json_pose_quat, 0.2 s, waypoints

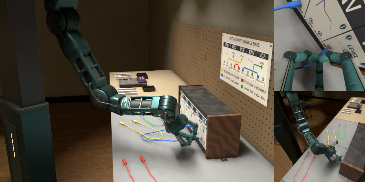R 409 -389 52, 62 -25 -74, -18 -97 18, 1, tips 0 -10 137, 5 3 135, -9 5 137. Base. Camera -482 -1096 576, 62 73 -27, 76 -65 -2
{"arm": {"position": [0.409, -0.389, 0.052], "rotation": [0.115, 0.932, -0.057, 0.339], "gripper": 0.001, "thumb": [0.000, -0.010, 0.137], "index": [0.005, 0.003, 0.135], "middle": [-0.009, 0.005, 0.137]}, "base": [0.000, 0.000, 0.000]}

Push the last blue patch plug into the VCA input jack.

{"arm": {"position": [0.413, -0.392, 0.052], "gripper": 0.000, "thumb": [0.000, -0.006, 0.134], "index": [0.001, 0.000, 0.131], "middle": [-0.002, 0.001, 0.132]}}
